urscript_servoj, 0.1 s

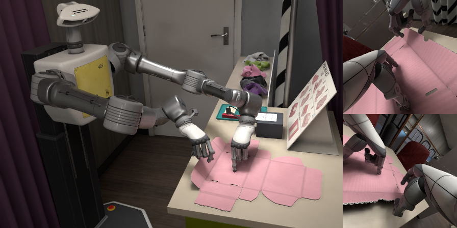R joints 84 33 -99 116 41 -105 138, 621 -63 901, 21 -14 -97, 82 -52 25, 28, tips 15 21 121, 17 83 123, 7 47 80, -11 43 71. L joints 65 26 -49 67 90 -71 -49, 728 30 864, 1 -1 -100, 1 100 -1, 74, tips 9 12 132, 14 -109 135, 7 -47 79, -11 -44 70. Torso joints 692. Base. Camera 995 -1055 1581, -41 81 -41, 91 42 -7
servoj([1.4702, 0.5727, -1.7360, 2.0256, 0.7237, -1.8264, 2.4112]) # right
rq_move(186) # right
set_thumb([0.015, 0.021, 0.121]) # right
set_index([0.017, 0.083, 0.123]) # right
set_middle([0.007, 0.047, 0.080]) # right
set_ring([-0.011, 0.043, 0.071]) # right
servoj([1.1301, 0.4551, -0.8523, 1.1669, 1.5751, -1.2452, -0.8525]) # left
rq_move(73) # left
set_thumb([0.009, 0.012, 0.132]) # left
set_index([0.014, -0.109, 0.135]) # left
set_middle([0.007, -0.047, 0.079]) # left
set_ring([-0.011, -0.044, 0.070]) # left
set_torso([0.692])
set_base([0.000, 0.000, 0.0000])

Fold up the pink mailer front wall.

servoj([1.4816, 0.5790, -1.7293, 1.9937, 0.7206, -1.7984, 2.3803]) # right
rq_move(222) # right
set_thumb([0.016, 0.028, 0.120]) # right
set_index([0.016, 0.083, 0.123]) # right
set_middle([0.007, 0.047, 0.081]) # right
set_ring([-0.012, 0.043, 0.071]) # right
servoj([1.1212, 0.4410, -0.8569, 1.1316, 1.5806, -1.2452, -0.8794]) # left
rq_move(111) # left
set_thumb([0.010, 0.007, 0.134]) # left
set_index([0.016, -0.108, 0.136]) # left
set_ring([-0.011, -0.044, 0.071]) # left
set_torso([0.691])
set_base([0.000, 0.000, -0.0004])
